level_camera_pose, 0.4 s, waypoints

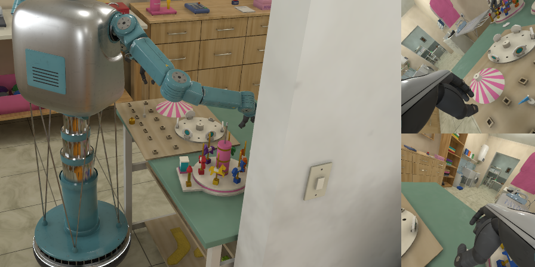R 270 957 1776, -13 94 31, 75 -11 65, 34, tips 15 13 110, 15 80 110, 6 44 74. L -177 940 2109, 2 100 3, -97 3 -24, 18, tips 15 -30 125, 22 -63 126, 4 -63 125. Base. Camera 1084, 4 50 87, 100 -7 0
R567739694487594531575489565034t500500500i500500500m500500500 L456735777502600503403503476018t500500500i500500500m500500500 B500500500

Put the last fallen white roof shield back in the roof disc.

R578761690501600501581499559034m500500501
